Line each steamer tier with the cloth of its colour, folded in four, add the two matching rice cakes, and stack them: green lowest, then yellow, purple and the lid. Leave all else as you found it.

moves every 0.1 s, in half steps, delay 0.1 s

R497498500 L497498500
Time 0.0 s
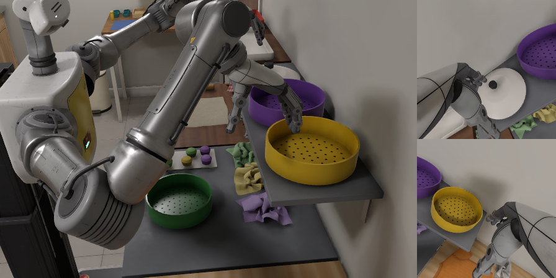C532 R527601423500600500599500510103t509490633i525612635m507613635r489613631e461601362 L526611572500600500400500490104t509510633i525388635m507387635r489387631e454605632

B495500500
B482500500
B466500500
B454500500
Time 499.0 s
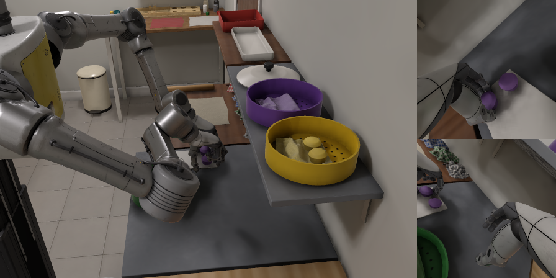C532 R496692515500600500588500547057t513514634i526587636m507588635r489543571e479636413 L493724583500600500400500508035t514477634i526426636m507425635r489457571e422610625

Li500504500m500503500r500500497
Lt500495499r500499498
Lt500495499m500503499r500499498
hold
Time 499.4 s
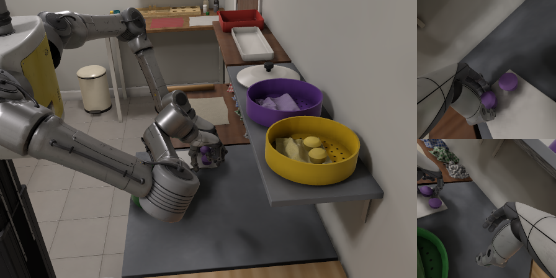C532 R496692515500600500588500547057t513514634i526587636m507588635r489543571e479636413 L493724583500600500400500508033t514475634i526426636m507426636r489456567e422610625

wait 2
L499498496
L500498494
L500498492
hold
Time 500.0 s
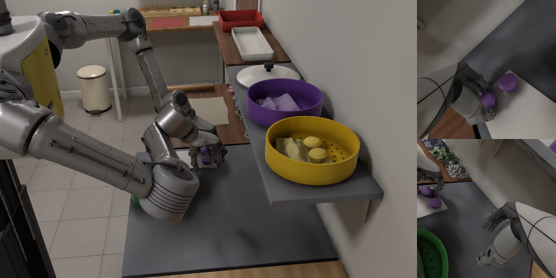C532 R496692515500600500588500547057t513514634i526587636m507588635r489543571e479636413 L493724582500600500400500508032t514475634i526427636m507426635r489456566e422611625

L499498496
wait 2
L499488499
L499476499
L499466499
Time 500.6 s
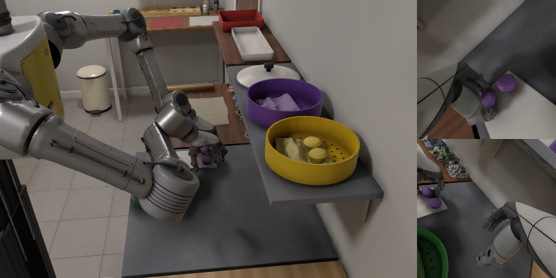C532 R496692515500600500588500547057t513514634i526587636m507588635r489543571e479636413 L493724582500600500400500508032t514475634i526427636m507427635r489456566e423610625

L497458497
R497500506 L498446504500504500500
R498504515 L496438514500506500500t499496499r500500499e491446511
R497506530 L497426524500508500500t499496499e482434513
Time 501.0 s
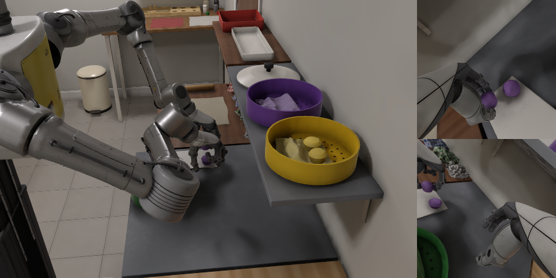C532 R496692515500600500588500547057t513514634i526587636m507588635r489543571e479636414 L493715582500600500400500509031t514475634i526427636m507427635r489456566e421603626

R495510539 L497416530500508500500t499496499e478426514
R496512547 L497412532500508500500t499496499
R496514549 L497410530500508500500t499496499
R497512556 L499408525500506500500t499496499
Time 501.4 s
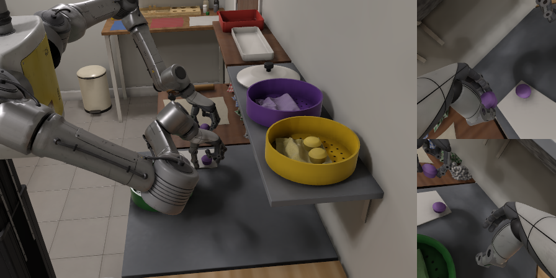C532 R496695524500600500588500547057t513514634i526587636m507588635r489543571e479638422 L493699589501600500401501514031t514475634i526427636m507427635r489456565e416588629

R497514562501498499500e492504566 L499410520500506503500t499496500
R498516572501496499500e492500575 L500410518500506503500t499496500
R497518581 L502406517500506500500t499496500
R494518583500496500500 L501406516500506500500t499496499e469434493
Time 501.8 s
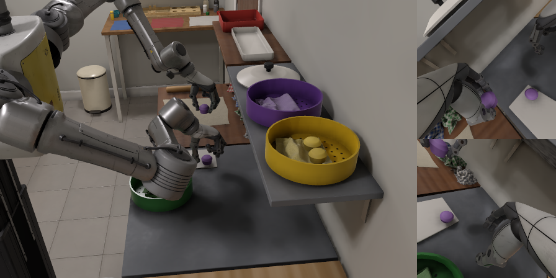C532 R496698537500600500588500548057t513514634i526587636m507588635r489543571e477639435 L493680594500600500402500519031t514475634i526427636m507427635r489456565e410573630

R495518580501496499500 L501406513500506500500t499496499e471438491
R495520572501496499500 L500410508501506501500t499496499e478440488
R496520561e480490567 L504410504503506500500t499496499e478446488
R496520547501498499500e489478559 L504412496t499496499e476460489
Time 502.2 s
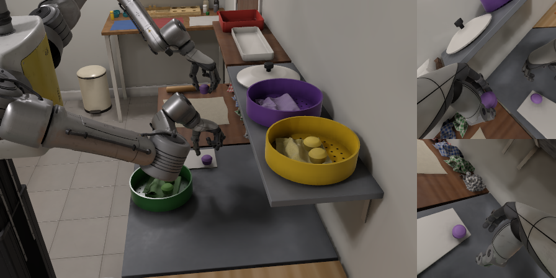C532 R495703554500600499586501550057t513514634i526587636m507588635r489543571e472639453 L494661597501600499403501523031t514475634i526427636m507427635r489456565e402559628

R498520537e490474552 L503414489t499496499e476472495
R498520531e488478546 L504418480t499496499e479482498
R496522528e481492542 L504420475t499496499e483492499
R496522522 L503420468500500503500t499497499e492498500
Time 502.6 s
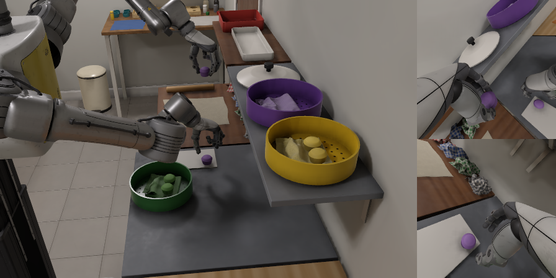C532 R495708564500600499586500551057t513514634i526587636m507588635r489543571e470634463 L495644596501600500403501525031t514475634i526427636m507427635r489456565e395553627

R496522514 L505426466t499497499e497498500
R498514507 L501452475t498496500
Lt498496500
L499496496t499496500
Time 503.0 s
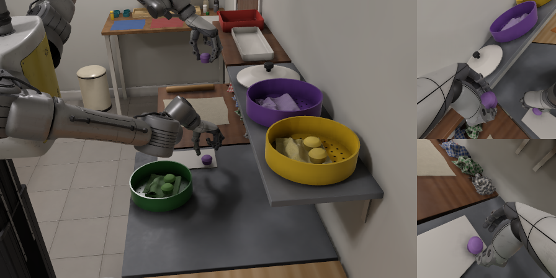C532 R495713568500600500586500551057t513514634i526587636m507588635r489543571e466636469 L496630590500600500403500525031t514475633i526427636m507427635r489456565e392553628

Lt499496499
R497500497 L500494494t499496499
R499512496 L507474478t498496499m500502499e514496498
R500526494 L515454457t498496499e523494495
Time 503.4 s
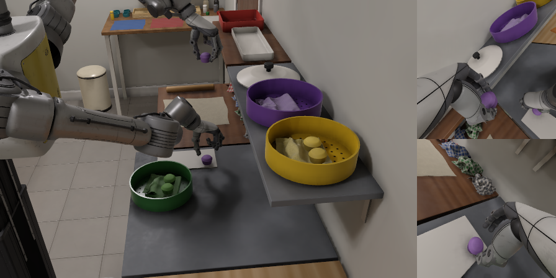C532 R495713568500600500586500551057t513514634i526587636m507588635r489543571e466636469 L496630590500600500403500525031t514475634i526427636m507427635r489456565e392553628

R500530494 L521450446t498496499e534494493
R499528496 L524456443t498496500e540486488
R497522497 L527464443t498496500e546478483
R497518497 L530470443501498499500t498496500e551474478
